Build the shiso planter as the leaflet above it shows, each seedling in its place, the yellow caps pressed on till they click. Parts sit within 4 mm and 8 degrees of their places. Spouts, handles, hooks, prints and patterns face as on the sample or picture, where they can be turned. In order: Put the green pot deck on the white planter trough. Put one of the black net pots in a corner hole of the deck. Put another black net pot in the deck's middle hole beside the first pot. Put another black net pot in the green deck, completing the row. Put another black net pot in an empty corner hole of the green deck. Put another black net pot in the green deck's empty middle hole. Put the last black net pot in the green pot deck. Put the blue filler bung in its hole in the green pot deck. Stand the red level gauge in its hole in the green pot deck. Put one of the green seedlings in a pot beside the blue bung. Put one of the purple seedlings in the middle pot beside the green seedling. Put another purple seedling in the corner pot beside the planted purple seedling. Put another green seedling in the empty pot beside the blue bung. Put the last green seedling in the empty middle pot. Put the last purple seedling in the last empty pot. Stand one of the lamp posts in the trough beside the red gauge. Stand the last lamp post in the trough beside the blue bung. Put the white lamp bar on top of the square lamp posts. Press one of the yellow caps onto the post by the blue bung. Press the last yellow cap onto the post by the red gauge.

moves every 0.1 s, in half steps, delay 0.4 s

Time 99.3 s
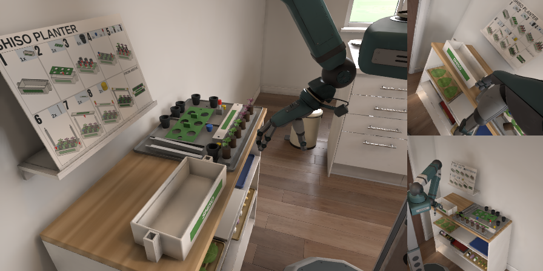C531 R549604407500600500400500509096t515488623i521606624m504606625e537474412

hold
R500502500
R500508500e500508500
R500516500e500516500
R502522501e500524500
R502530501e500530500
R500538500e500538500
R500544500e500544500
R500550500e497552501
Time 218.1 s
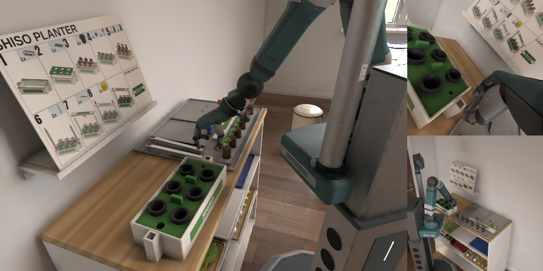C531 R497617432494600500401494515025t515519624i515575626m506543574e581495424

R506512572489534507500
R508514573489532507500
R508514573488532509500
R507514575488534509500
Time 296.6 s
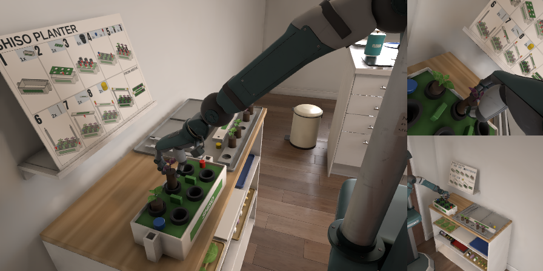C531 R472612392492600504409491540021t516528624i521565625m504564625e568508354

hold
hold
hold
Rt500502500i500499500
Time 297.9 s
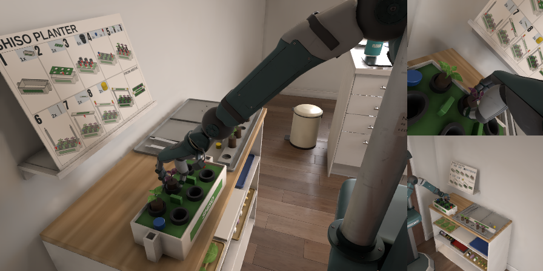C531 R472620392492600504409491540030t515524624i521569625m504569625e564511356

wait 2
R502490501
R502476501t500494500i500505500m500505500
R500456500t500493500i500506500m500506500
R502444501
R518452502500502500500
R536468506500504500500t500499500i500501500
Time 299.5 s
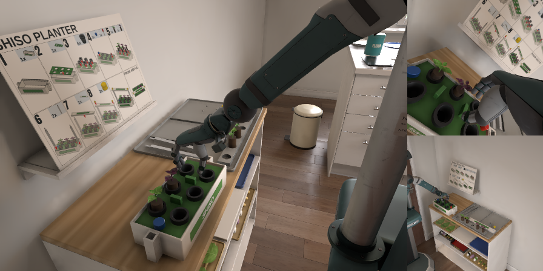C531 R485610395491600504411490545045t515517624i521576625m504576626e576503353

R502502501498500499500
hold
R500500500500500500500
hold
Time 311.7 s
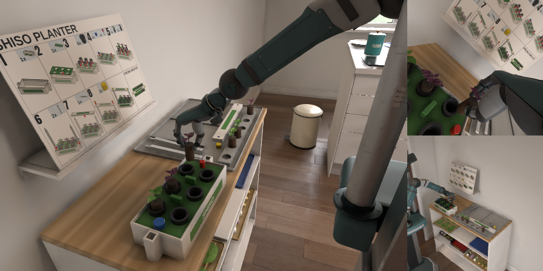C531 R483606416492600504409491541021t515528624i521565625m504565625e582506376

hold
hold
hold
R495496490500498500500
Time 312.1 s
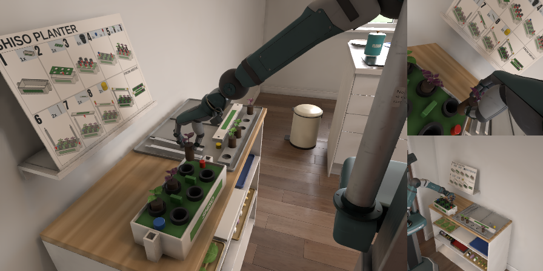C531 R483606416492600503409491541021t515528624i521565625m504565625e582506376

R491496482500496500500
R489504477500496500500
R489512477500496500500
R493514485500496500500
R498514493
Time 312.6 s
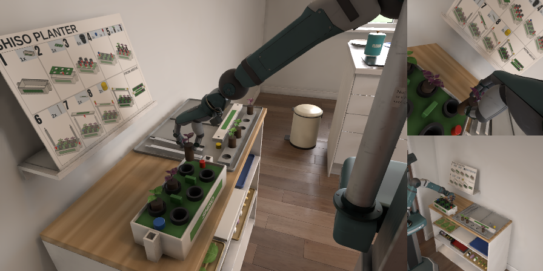C531 R483606415492600503409491541021t515528624i521565625m504565625e582506376

R501508498
hold
hold
R499510502
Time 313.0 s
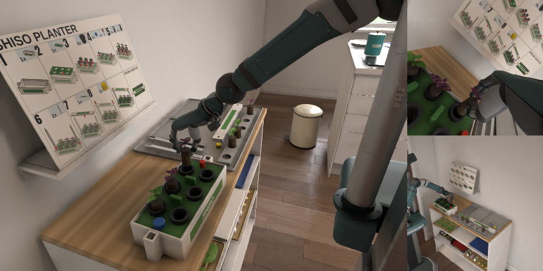C531 R481607411492600503408491538021t515528624i521565625m504565625e580507375

R499520502
R499532502
R502538501
R503536499
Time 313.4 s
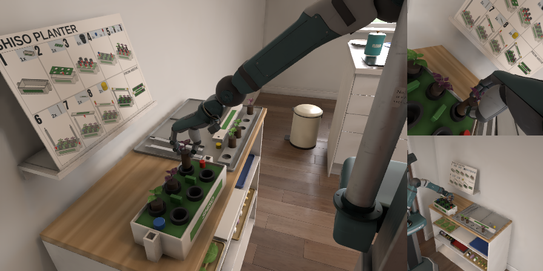C531 R481609411492600503408491538021t515528624i521565625m504565625e579507375

R501532498
R500522500
R500514500
hold
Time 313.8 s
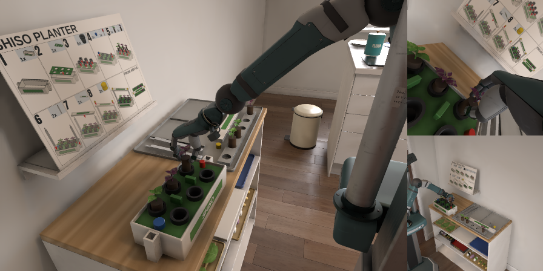C531 R480615411492600503408491538021t515528624i521565625m504565625e576510376

hold
hold
R502502501t501503500
Rt500501500i500499500m500499500
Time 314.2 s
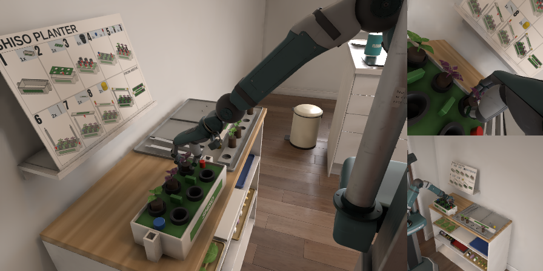C531 R480620411492600503408491538021t515528624i521565625m504565625e574512377

Rt500499500i500501500m500501500
Rt500497500i500503500m500504500
Rt500497500i500504500
R500500500
Ri500503500m500502500
Rt500499500
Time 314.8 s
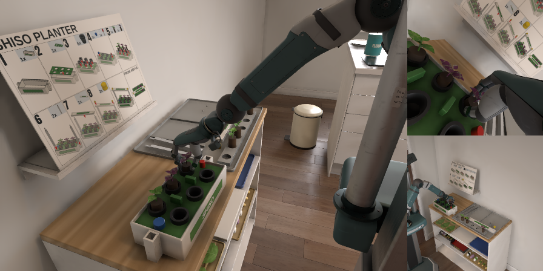C531 R481620411491600503408491538022t516528624i522565625m504565625e574512377

Rt500498500
hold
Rm500501500
hold
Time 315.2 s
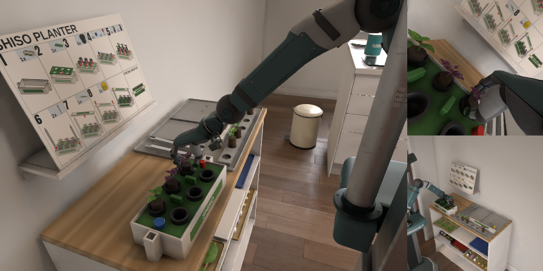C531 R481621411492600503408491538031t515524624i522570625m504570625e574512377

hold
R500490500
R500478500t500493500i500507500m500506500
R500462500
R503450499
R513448500500502500500
R525456502
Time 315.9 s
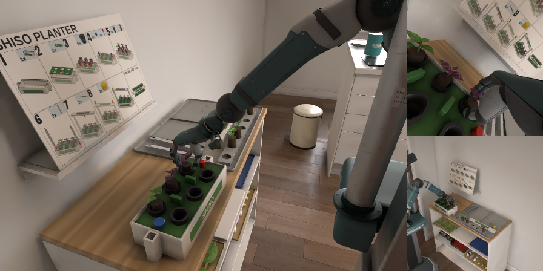C531 R481619411492600503408491538032t515523624i522570625m504571625e574512377

R545470503500504500500
R564488504500506500500
R564504506500506500500
R554518504501506498500
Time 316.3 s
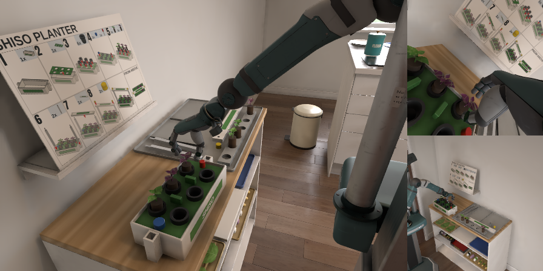C531 R482609411491600503408491538045t515517624i522577625m504576625e579507375

R535528504
R518528502
R508522501500502500500
R504514501
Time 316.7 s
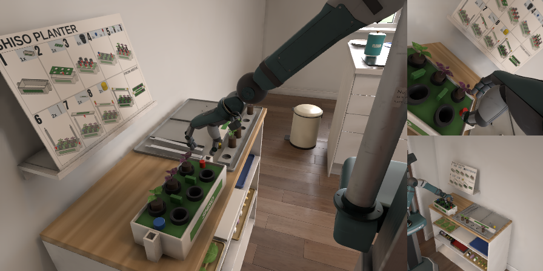C531 R495607412491600504410490542045t515517624i522577625m504576625e588502373

hold
R500502500
hold
hold
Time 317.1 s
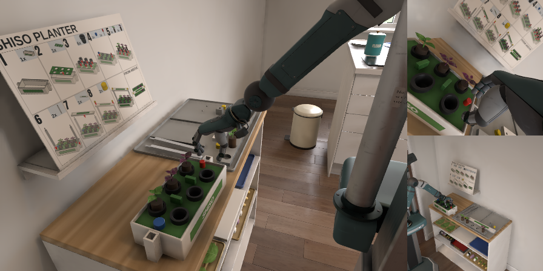C531 R498613413491600504410491543045t515517624i522577625m504576625e588502374

R500500500
B507500501
B518500504
B530500507
B541500509
B551501511
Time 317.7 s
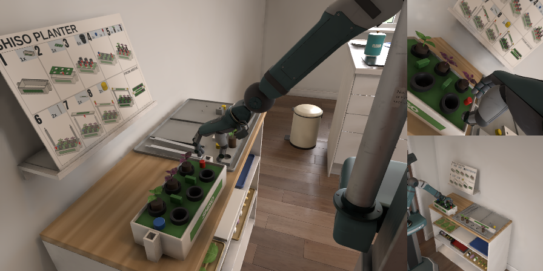C531 R498613413491600504410491543045t515517624i522577625m504576625e588502374

B558501513
B563501513
B564501513
B563501513
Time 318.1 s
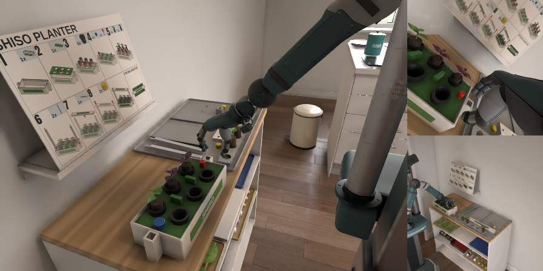C531 R503613423491600504410491542045t515517624i522577625m504576625e595502389

B559501512
B553501511
B545500509
B535500506
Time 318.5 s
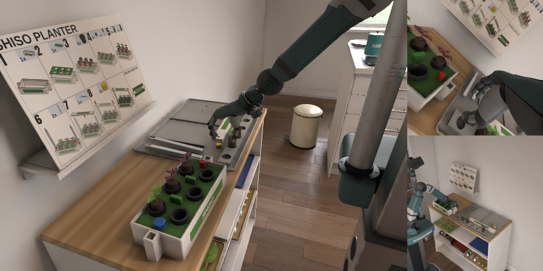C531 R512613443491600503408491538045t515517624i522577625m504576625e605502413

B523500505
B511500503
hold
hold
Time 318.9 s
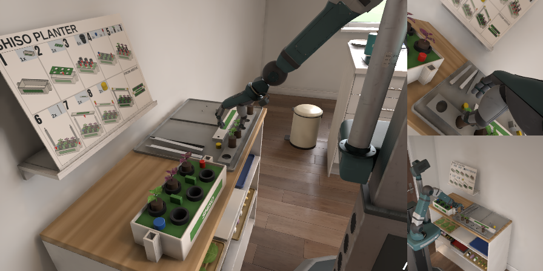C531 R519613460491600503407491535045t515517624i522577625m504576625e612502431

hold
hold
hold
hold
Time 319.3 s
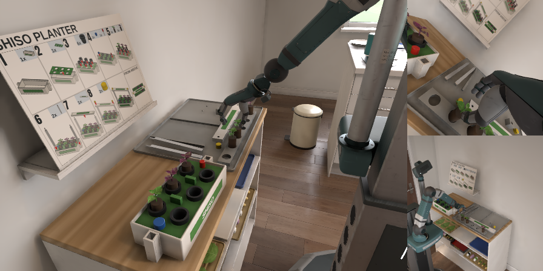C531 R520613463491600503406491534045t515517624i522577625m504576625e613502434

R501506503
R502514507
R502514507500502500500
R502510505
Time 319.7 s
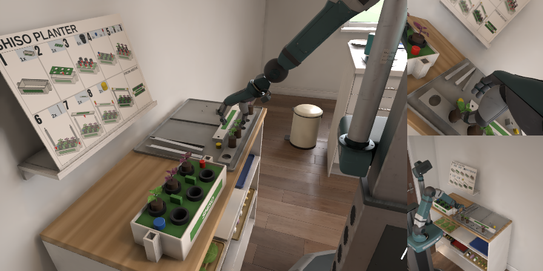C531 R520613463491600503406491534045t515517624i522577625m504576625e612502433

R503506503
R501502503
hold
hold
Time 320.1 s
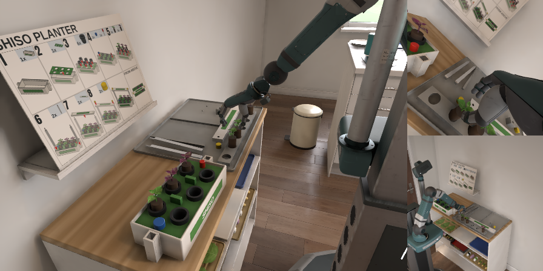C531 R520616464491600503407491535045t515517624i522577625m504576625e611503434

hold
R501510503
R501522504
R501536504
R501544503
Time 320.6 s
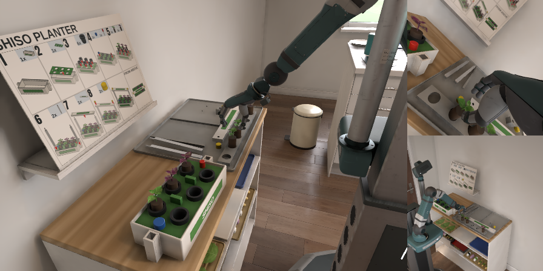C531 R520616464491600503407491535045t515517624i522577625m504576625e611504435

R502544501
R500538500t500505500i500495500m500496500
R500526500
R500514500t500505500m500496500
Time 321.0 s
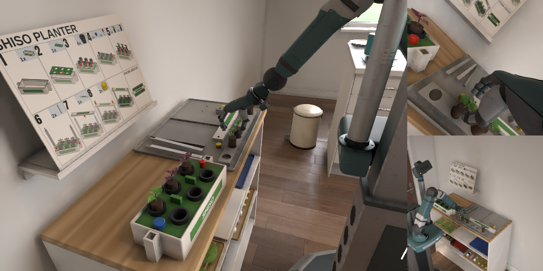C531 R520622465491600503407491535045t515517624i522577625m504576625e608505436

Rt500504500i500496500m500496500
R500502500t500501500i499499500m500500501
Rt500503500i499498500m500499500
Rt500503500i500496500m500496500
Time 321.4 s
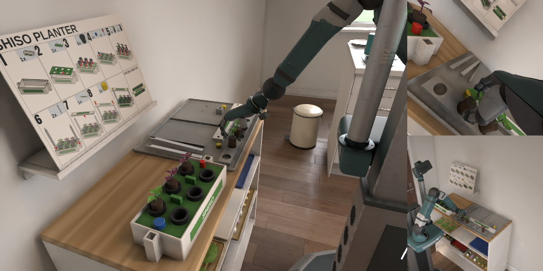C531 R520629465491600503407491535037t515520624i522573625m504573625e603509438

Rm500495500
Rt500503500i500496500m500495500
Rt499503500i500496500m500495500
Rt499499500i500501500m500495500
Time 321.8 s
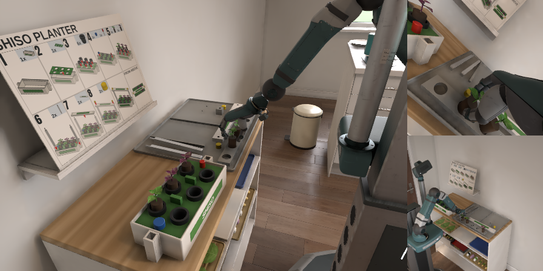C531 R520630465491600503407491535032t516523624i521570625m504571625e603510438

Rt500498500i500501500m500495500
Rt500502500i500498500m500500499
Rt501507499i500496499
Rt500506499
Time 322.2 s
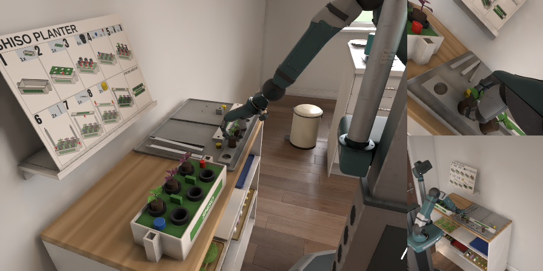C531 R520630465491600503407491535025t515525624i521566625m504565625e603510438

Rm500499500
hold
hold
R502492501
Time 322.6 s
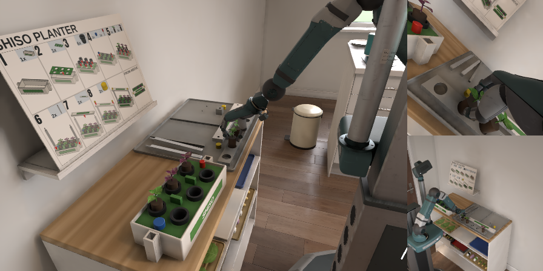C531 R520630465491600503407491535024t515526624i521565625m504565625e603510438

R502480501
R502464501
R500448500
R500436500
